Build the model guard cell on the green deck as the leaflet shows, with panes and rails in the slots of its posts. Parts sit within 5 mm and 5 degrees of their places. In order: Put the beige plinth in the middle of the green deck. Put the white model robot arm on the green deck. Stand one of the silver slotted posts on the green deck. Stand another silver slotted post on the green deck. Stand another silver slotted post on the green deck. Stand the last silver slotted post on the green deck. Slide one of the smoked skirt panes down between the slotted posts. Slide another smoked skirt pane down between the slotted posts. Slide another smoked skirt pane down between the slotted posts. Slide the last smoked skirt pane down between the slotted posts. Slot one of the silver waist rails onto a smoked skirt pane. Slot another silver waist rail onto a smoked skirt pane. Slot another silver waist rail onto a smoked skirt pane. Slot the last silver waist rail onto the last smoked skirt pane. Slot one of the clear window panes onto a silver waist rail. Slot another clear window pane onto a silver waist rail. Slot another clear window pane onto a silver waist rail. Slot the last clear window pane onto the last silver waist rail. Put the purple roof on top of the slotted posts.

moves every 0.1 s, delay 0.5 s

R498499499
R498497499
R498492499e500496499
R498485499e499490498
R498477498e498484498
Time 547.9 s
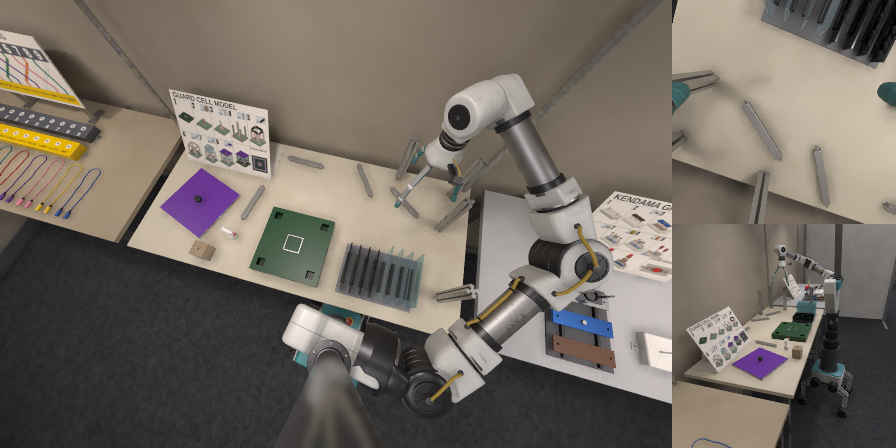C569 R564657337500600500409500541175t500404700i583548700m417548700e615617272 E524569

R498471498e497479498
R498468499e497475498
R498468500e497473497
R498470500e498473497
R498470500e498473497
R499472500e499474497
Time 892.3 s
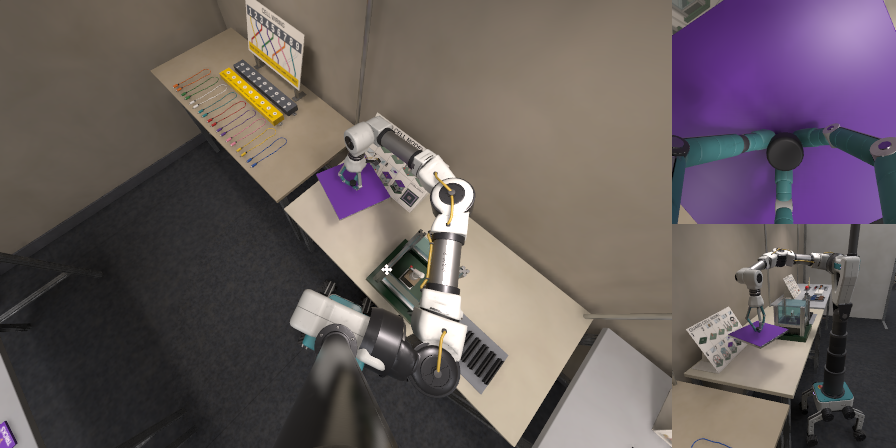C569 R522721378500600501443501418014t500485698i512507698m490506698e580632311 E524569

R539481438499494499500
R539482438499494499500e549486454
R539483438498493499500e547488451
R539483438498493500500e546491447
R539483438498493500500
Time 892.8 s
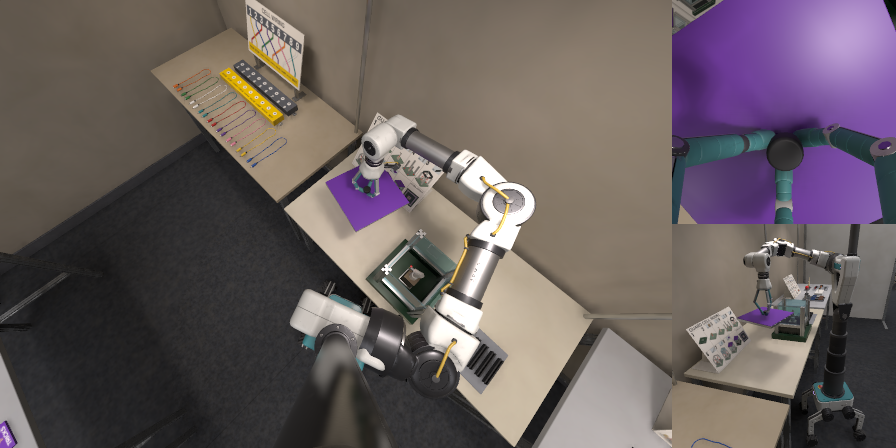C569 R534709359500600501449501414014t500485698i512507698m490506698e602620298 E524569

R538482438499494500500
R538482438499494500500
R538482438499494500500
R538484437498493500500t500524490m529481484
R539486437498493499500e533512427
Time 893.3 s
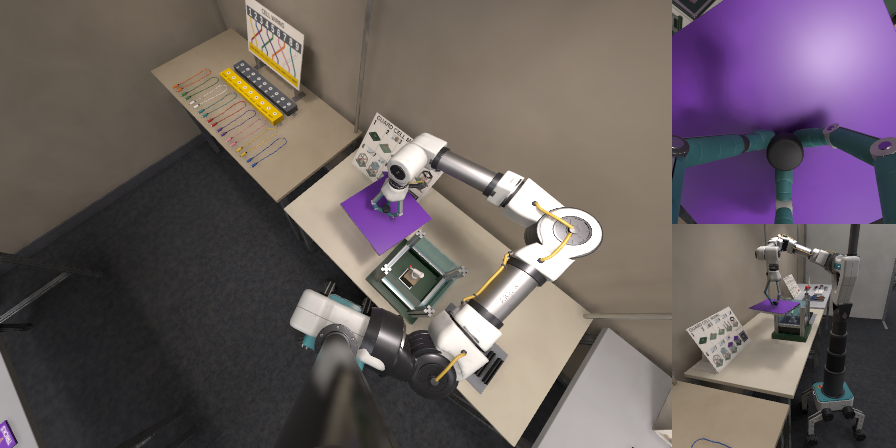C569 R552702332500600500458500409014t500485698i512507698m490506698e620615278 E524569

R538493438499493499500e529518425
R538503439499494499500e526525423
R532517446499495500500e521532431
R525532458499496500500e515534446
R515538473e510530465
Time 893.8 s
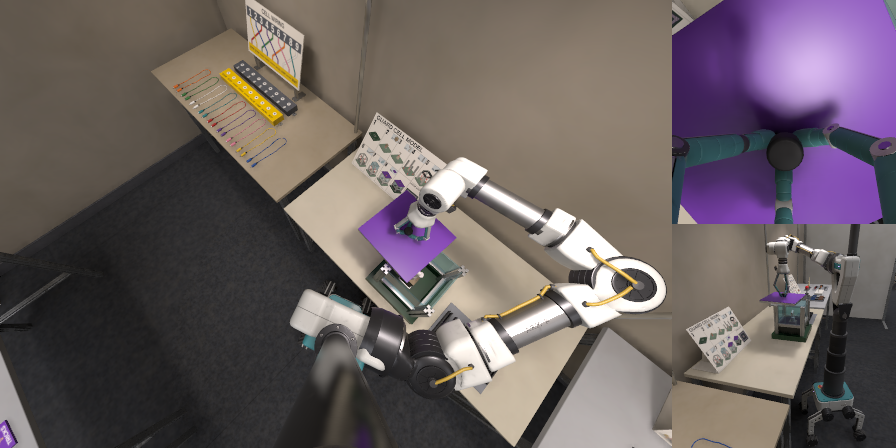C569 R566696311500600500465500406014t500486698i512507698m490506698e635617252 E524569

R506536487499498499500e507522482
R501525495e503514493
R498513499e502508496
Re502505494
hold
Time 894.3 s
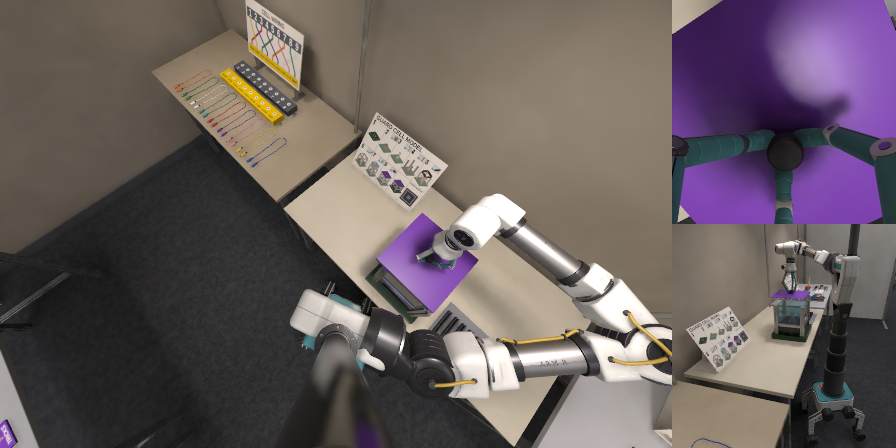C569 R579702290500600500472500404014t500486698i512507698m490506698e643628229 E524569

hold
Rm528480485
hold
hold
hold
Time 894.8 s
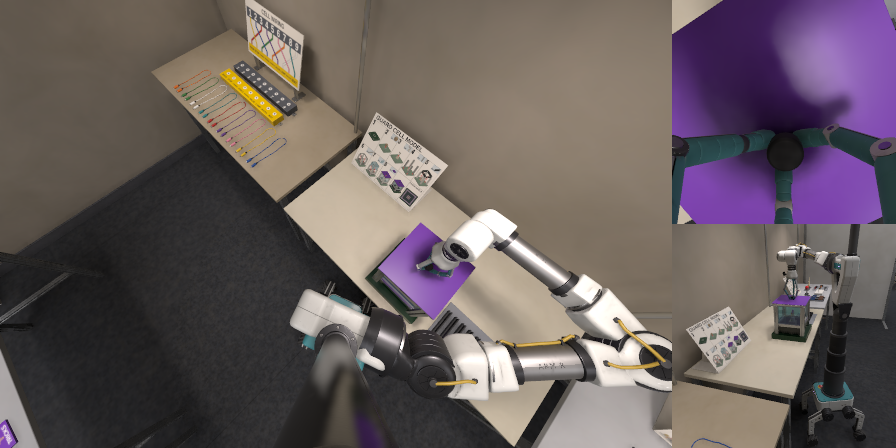C569 R580711288500600499473499404014t500486698i512507698m490506698e643631228 E524569

hold
R498498500
hold
hold
R497499499500501500500
R496501499
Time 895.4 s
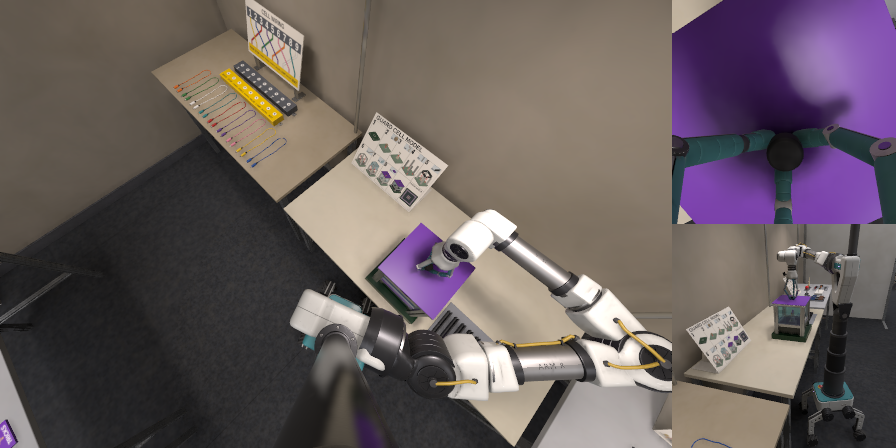C569 R580711288500600499473499404014t500486698i512507698m490505698e644631228 E524569

R496502498
R497502499
R498504499
R498506500
R498508500
R498507500
R498505499
hold
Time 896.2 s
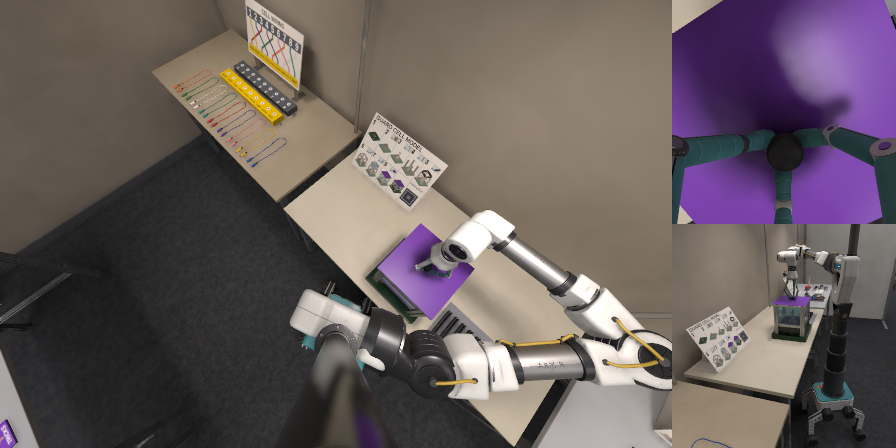C569 R580712287500600499472499404014t500486698i512507698m490505698e644631229 E524569

Rt499524491i471481485
hold
hold
Rt500512496i485490494m515490494
R498499499t500500499i500500501m500500501
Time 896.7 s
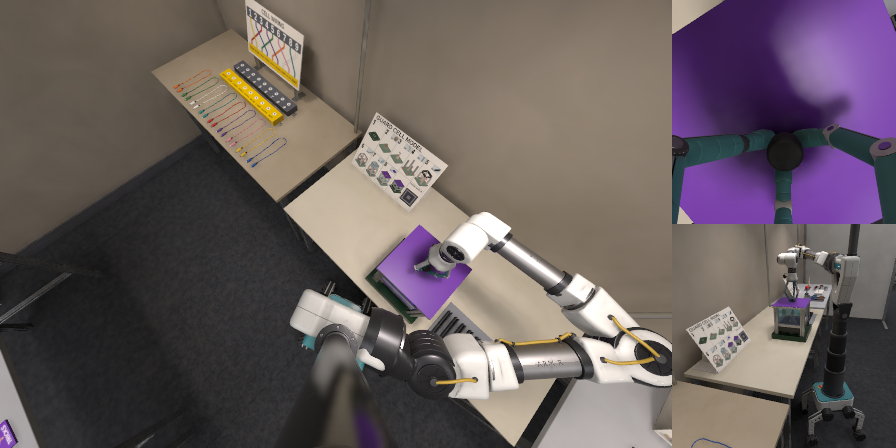C569 R580715288500600499472499404014t500485698i512507698m490505698e644633229 E524569

R498494499t500499500i501500500m499500500
R498487500t500499500i501501500m499501500
R498476500t500499500i501501500m499501500
R498462500i501501499m499501499e498487489
R498448499t500491501i508505500m490506500
R498438499t500485501i512507500m485509500
R498435499t500485501i512506500m485509500
R498439500t500495500i505502500m494504500
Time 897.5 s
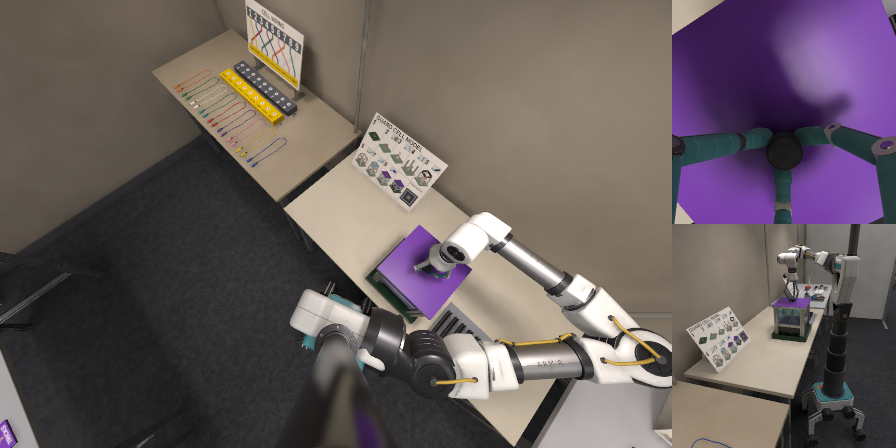C569 R580713287500600499472499404020t500482698i515508699m487506699e644632229 E524569

R498450500t500503500m501500500
R498462500i498499500
R498477499
R498488499
hold
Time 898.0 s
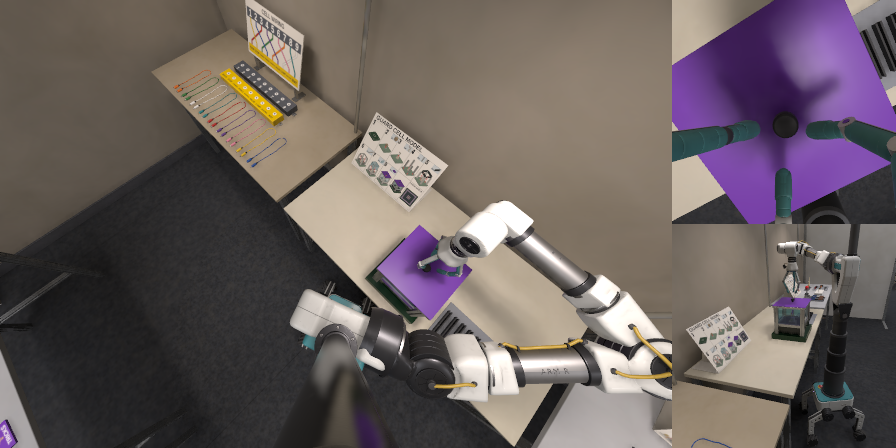C569 R580693288500600499472499404054t500465699i528516699m471516699e642624227 E524569

hold
hold
hold
hold
hold
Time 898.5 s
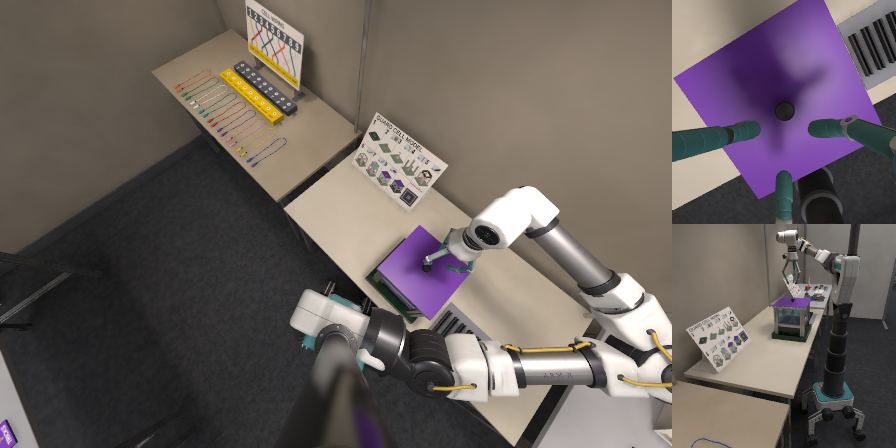C569 R580681288500600499472499404048t500470699i527515699m474515699e641621227 E524569

hold
hold
hold
hold
hold
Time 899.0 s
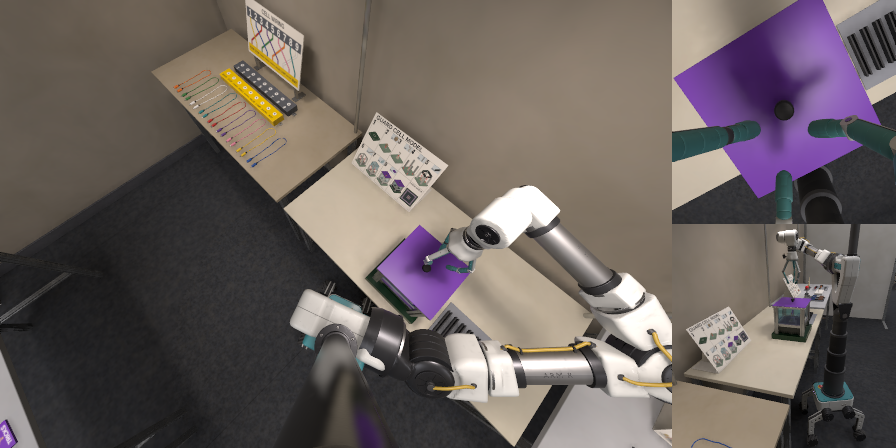C569 R580680288500600499472499404048t500470699i527515699m474515699e641621227 E524569

hold
hold
hold
hold
hold
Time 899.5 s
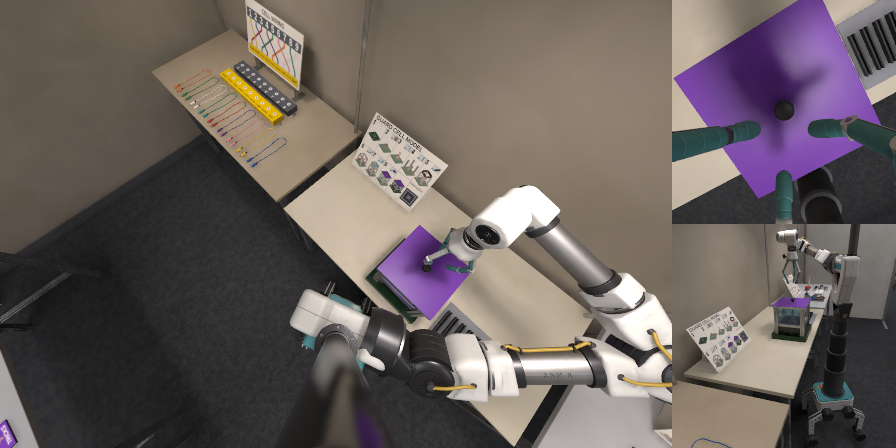C569 R580681288500600499472499404048t500470699i527515699m474515699e641621227 E524569

done
